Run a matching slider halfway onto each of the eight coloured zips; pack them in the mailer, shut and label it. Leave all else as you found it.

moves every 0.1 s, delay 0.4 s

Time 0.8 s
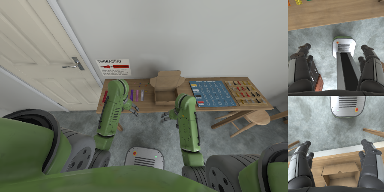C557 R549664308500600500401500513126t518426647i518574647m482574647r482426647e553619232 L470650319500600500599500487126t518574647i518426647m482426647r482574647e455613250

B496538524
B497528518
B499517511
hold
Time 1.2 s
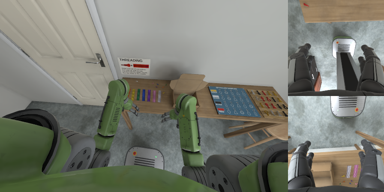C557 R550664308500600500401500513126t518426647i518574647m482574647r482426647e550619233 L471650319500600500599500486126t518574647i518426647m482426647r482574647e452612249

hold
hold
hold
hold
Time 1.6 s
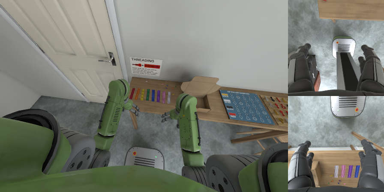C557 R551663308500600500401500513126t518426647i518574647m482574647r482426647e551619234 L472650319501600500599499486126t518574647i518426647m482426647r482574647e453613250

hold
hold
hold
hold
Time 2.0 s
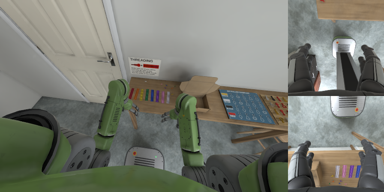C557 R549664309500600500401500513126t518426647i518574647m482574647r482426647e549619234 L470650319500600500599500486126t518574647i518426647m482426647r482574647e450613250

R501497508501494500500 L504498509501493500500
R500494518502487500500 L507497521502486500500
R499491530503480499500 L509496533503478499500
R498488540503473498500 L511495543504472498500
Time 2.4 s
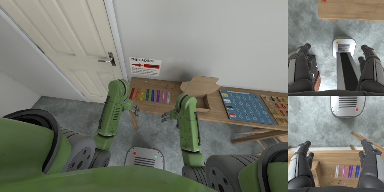C557 R549664309500600500401500512126t518426647i518574647m482574647r482426647e549619234 L470650320500600500599500488126t518574647i518426647m482426647r482574647e451613250

R498487546504469498500e499495539 L513494549505469498500e507506524
R498486548505468498500e499496540 L514493550505467497500
R498485548505467497500 L515492549504467496500
R498484548505466497500 L515492548505467496500
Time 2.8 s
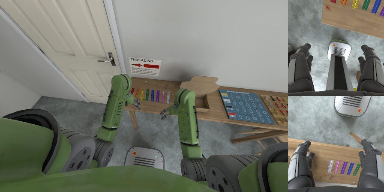C557 R549660321501600503401501484126t518426647i518574647m482574647r482426647e549617245 L474648333501600504598499518126t518574647i518426647m482426647r482574647e454615263

R498484548505466496500 L516494544506464495500e512501534
R498485548505467495500 L517496538506462494500
R498484547505467495500 L517498532506462493500
R498485546505468495500 L516499526506464492500
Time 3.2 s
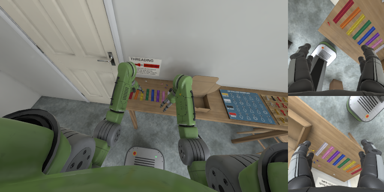C557 R548653343501600510422507438126t518426647i518574647m482574647r482426647e549613262 L480644355501599510577492563126t518574647i518426647m482426647r482574647e460614281

R498487540504472495500 L512499519505472494500
R499489532504478495500 L508499511503482496500
R499493520503486497500 L504499504502491497500
R499496510502492499500
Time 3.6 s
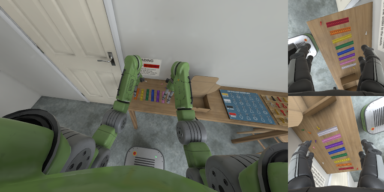C557 R547646366502599517467516407126t518426647i518574647m482574647r482426647e548606279 L488644371503598520525480595126t518574647i518426647m482426647r482574647e464616292

R500498504502496499500
hold
R500499499 L500499499
hold
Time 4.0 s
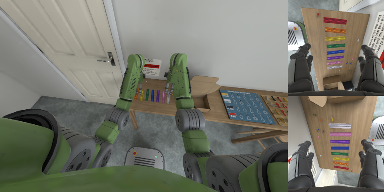C557 R547644374502598519486519403126t518426647i518574647m482574647r482426647e548601287 L490644373503598522513478597126t518574647i518426647m482426647r482574647e466617294

hold
hold
R499499498
R499499497 L499498498
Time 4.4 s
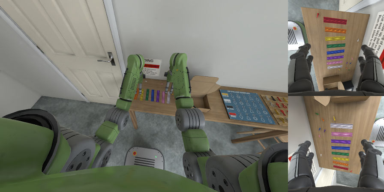C557 R547644375503598521487521403126t518426647i518574647m482574647r482426647e548602287 L490644374503597522513478597126t518574647i518426647m482426647r482574647e466617294

hold
hold
hold
R500500499 L500500499
R500505499 L500505499
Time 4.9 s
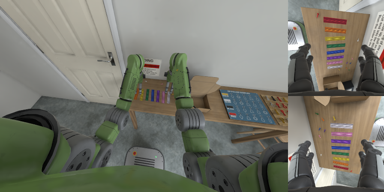C557 R547644375503598521487521403126t518426647i518574647m482574647r482426647e547602287 L490644374503597522513478597126t518574647i518426647m482426647r482574647e466617294

R500513499e500511501 L500513498e501512501
R500519499e500519502 L500519499e501520501
R500520499e500522502 L500521499e501522502
R500516499e500518502 L500516499e501519502
R500509499e500510502 L499509499
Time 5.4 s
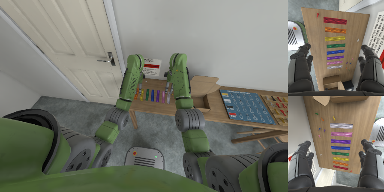C557 R547645375503598520487521403126t518426647i518574647m482574647r482426647e547604287 L490645373503598522513478597126t518574647i518426647m482426647r482574647e465619294

hold
hold
hold
hold
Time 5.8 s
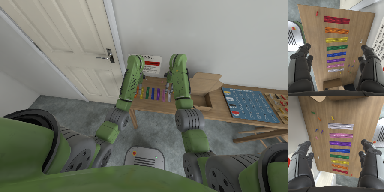C557 R547645374503598520487521403126t518426647i518574647m482574647r482426647e547602286 L490644373503598522513478597126t518574647i518426647m482426647r482574647e466618294

hold
R500499499
hold
hold
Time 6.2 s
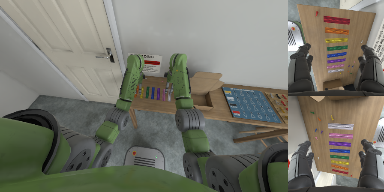C557 R547645375503598521487521403126t518426647i518574647m482574647r482426647e548602287 L490644374503597522513478597126t518574647i518426647m482426647r482574647e466618294

hold
hold
L500499499
hold
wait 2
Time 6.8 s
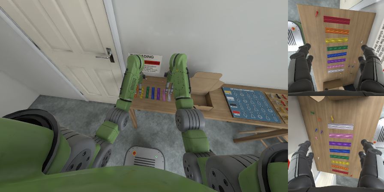C557 R547644375503598521487521403126t518426647i518574647m482574647r482426647e547602287 L490644373503598522513478597126t518574647i518426647m482426647r482574647e466618294

Lt500492503i500504502m500504502r500496502
Lt500463510i500519507m500519507r500481507
Lt500431507i500542510m500542510r500458510
Lt500409489i500553508m500553508r500447508
Lt500423476i500549502m500549502r500451502
Lt500456479i500531499m500531499r500469499
Li500509499m500510499r500490499
Lt499484488i500517498m500501499r500499499
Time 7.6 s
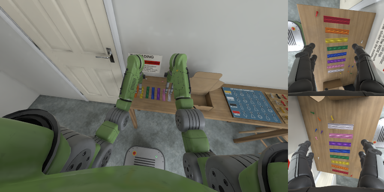C557 R547644375503598521487521403126t518426647i518574647m482574647r482426647e547602287 L490644373503598522513478597056t518523657i518452655m482452655r482548655e466618294

Lt495495495i500529488m500509491r500491491
Lt488510500i500524473m500506474r500494474
Lt484520501i500520457m500500458r500500458
Lt487521502i500513460m500496463r500504463
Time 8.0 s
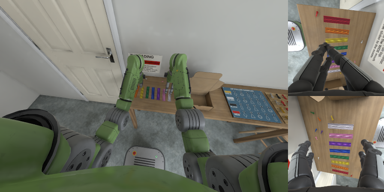C557 R547644375503598521487521403126t518426647i518574647m482574647r482426647e547602287 L490644373503598522513478597000t518478644i518468658m482488656r482512656e466618294

Lt495512500m500498476r500502476
Lt497506500i500496490m500498493r500502493
Lt499501500i500498495m500497497r500503497
Lm500497498r500503498
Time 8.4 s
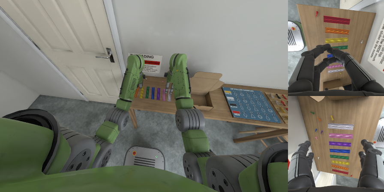C557 R547644375503598521487521403126t518426647i518574647m482574647r482426647e547602287 L490644373503598522513478597000t504492645i518490628m482493625r482507625e466618294

R500501499500503501500t500506500i500494500m500494500r500506500 Lt500501501i500500498
R501503499500509502500t500512500i500489500m500489500r500511500 Lt500499500m500499499
R503506498499517503500t500511500i500489500m500489500r500511500
R505509498499524505500t500509499i500489499m500489499r500511499 Lt500498500i500501499
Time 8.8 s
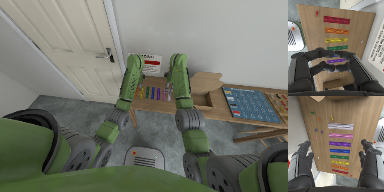C557 R547644375503598521487521403126t518426647i518574647m482574647r482426647e547602287 L490644373503598522513478597000t500501646i518488610m482490610r482510610e466618294

R506512498499530506500t500506500i500489500m500489500r500511500
R506514498498535507500t500505500i500489500m500489500r500511500
R506514498498537507500t500506500i500488500m500488500r500512500
R506514498498537506500t500507500i500489498m500489498r500511498
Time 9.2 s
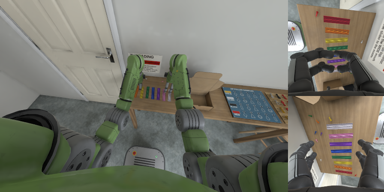C557 R548647374503598519468519407108t518438647i518562647m482562647r482438647e548604287 L490644373503597522513478597000t500500646i518488609m482489609r482511609e466618294

R507514498498537506500t500508500i500489493m500489493r500511493
R507515498499537505500t500508500i500488487m500488487r500512487
R506515498498537505500t500509497i500488486m500488486r500512486
R506514498498538505500t500509494i500489491m500489491r500511491
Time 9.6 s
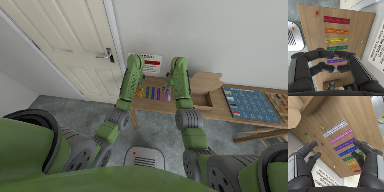C557 R550653374502599515424511436087t518446647i518548647m482548647r482452647e549608289 L490644373503597522513478597000t500500646i518489608m482489609r482511609e466618294

R506514498498538504500t500509491i500489496m500489496r500511496
R507515498498538503500t500511488i500490499m500490499r500510499
R507514498498537503500t500511489i500489499m500489499r500511499
R506514498498537503500t500509493i500494499m500494499r500506499
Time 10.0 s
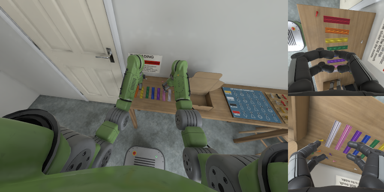C557 R553660373501599511401502488060t518457645i518532633m482532633r482468633e551612291 L490644373503597522513478597000t500500646i518489608m482489609r482511609e466618294

R506514497498538503500t500506498i500495500m500495500r500505500
R506514498498538502500t500505500
R506515498498537502500t500505500e503502506
R506513498498535501500t500507500e503500505
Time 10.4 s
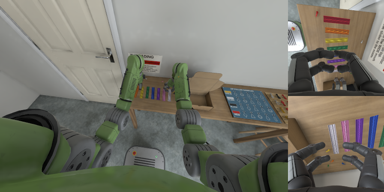C557 R556667373501600506410498544034t518470632i518520631m482520631r482480631e552615292 L490644373503597522513478597000t500500646i518489608m482489609r482511609e466618294

R506511497498529501500t500506500
R504507499499521501500t500502499i500498499m500498499r500502499
R502505499500514500500t500503498i500494497m500494497r500506497
R501502499500509500500t500502500i500501500m500501500r500499500
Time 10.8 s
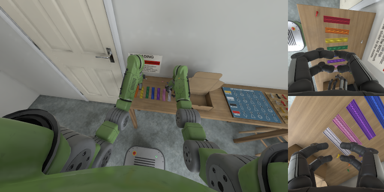C557 R560674372501600502454499589023t518478631i518517631m482517631r482483631e553616294 L490644373503597522513478597000t500500646i518489608m482489609r482511609e465618294

R500501498500505500500i500502501m500502501r500498501
hold
hold
hold
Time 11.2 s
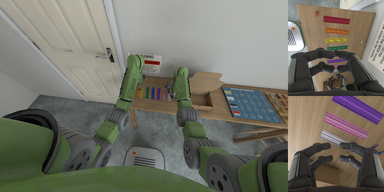C557 R561677372500600500475500597016t518482629i518514629m482514629r482486629e554617294 L490644373503598522513478597000t500500646i518489608m482489609r482511609e465617294

hold
B501500500
B508500499
B519501498
B528501498
B528501498
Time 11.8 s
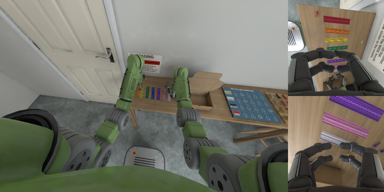C557 R561677372500600500478500598017t518483631i518517631m482517631r482483631e554617294 L490644373503598522513478597000t500500646i518489608m482489609r482511609e465617294

B520500499
hold
hold
hold
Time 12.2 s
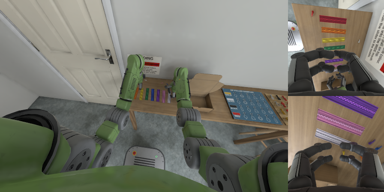C557 R561677372500600500478500598017t518483631i518517631m482517631r482483631e554617295 L490644374503598522513478597000t500500646i518489608m482489609r482511609e466617295

hold
hold
hold
hold
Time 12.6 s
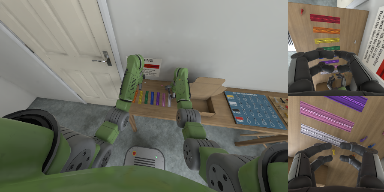C557 R561677371500600500478500598017t518483631i518517631m482517631r482483631e554617292 L490644372503598522513478597000t500500646i518489608m482489609r482511609e465617292

hold
hold
hold
R502507497500499500500
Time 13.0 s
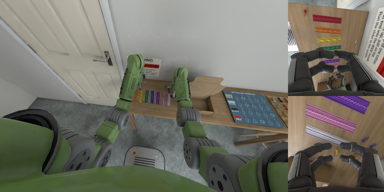C557 R561677372500600500478500598017t518483631i518517631m482517631r482483631e554617294 L490644374503598522513478597000t500500646i518489608m482489609r482511609e466617294

R504518498
R504520499500499500500
R503515498500498500500
R501510497
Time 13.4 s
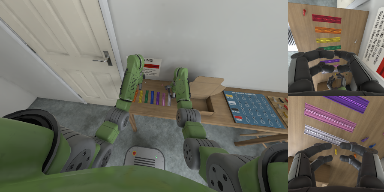C557 R561677372500600501478499598017t518483631i518517631m482517631r482483631e554618295 L490644373503597522513478597000t500500646i518489608m482489609r482511609e466618294

R500506498
R500504498
R500503499
R500503499
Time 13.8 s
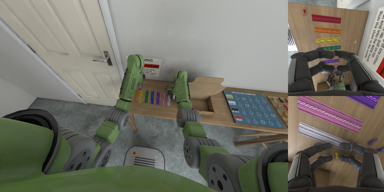C557 R562685371500600500476500597017t518483631i518517631m482517631r482483631e555619293 L490644373503598522513478597000t500500646i518489608m482489609r482511609e465617294

Rt500499501
Ri500501501
hold
hold
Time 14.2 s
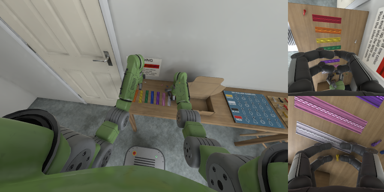C557 R563687371500600500476500597017t518484630i518516630m482517631r482483631e555620295 L490644374503597522513478597000t500500646i518489608m482489609r482511609e466618294

R499501498i500502501
R499499498m500501500
R499497498t500499501
R499495498t500499501
hold
Ri500499500
hold
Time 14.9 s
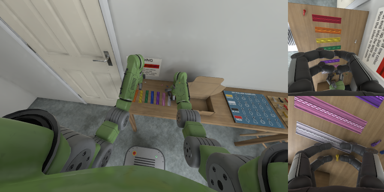C557 R562686371500600500476500597018t518483631i518517630m482517631r482483631e555620294 L490644374503598522513478597000t500500646i518489608m482489609r482511609e466617294

Rt500506499i500495500m500495500r500505500
Ri500495500
Ri500495500m500495500r500505500
Rt500503500i500495500m500495500r500505500
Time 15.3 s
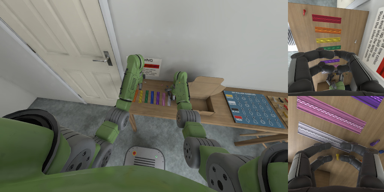C557 R562685371500600500476500597019t518482631i518517631m482517631r482483631e555620294 L490644373503597522513478597000t500500646i518489608m482489609r482511609e466617294

Rt500503500i500495500m500495500r500505500
Rt500503500i500495500m500495500r500505500
Rt500504500i500495500m500495500r500505500
Rt500504500i500495500m500499500r500501500
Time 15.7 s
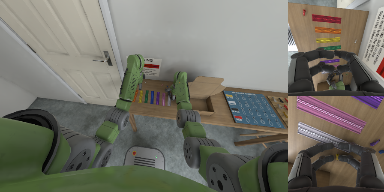C557 R562685371500600500476500597006t518489631i518511631m482511631r482489631e555620294 L490644373503598522513478597000t500500646i518489608m482489609r482511609e465617294

Rt500504500m500500499r500501499
Rt500500499i500497498m500496497r500505497
Rt500500498i500497497m500495497
hold
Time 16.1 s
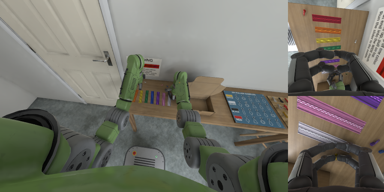C557 R562685371500600500476500597000t518493631i518506632m482509632r482491632e555619294 L490644373503597522513478597000t500500646i518489608m482489609r482511609e466617294

Rm500495498
R500495499
R500489499
R499486498501494500500
R498487497501483500500
R498491495500474500500
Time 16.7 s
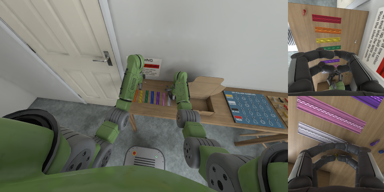C557 R562685371500600500476500597000t518492630i518505630m482509631r482491632e555619294 L490644373503598522513478597000t500500646i518489608m482489609r482511609e465617294

R497495494500467500500
R497498494500464499500
R497499494500463499500
R497498494500463500500
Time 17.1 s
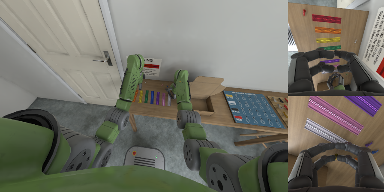C557 R562680370500600501454499589000t518492630i518505630m482509631r482491632e554619292 L490644373503598522513478597000t500500646i518489608m482489609r482511609e466617294

R497498494500464500500
R497498494500464500500
R497498494500463500500
R497498493500463499500
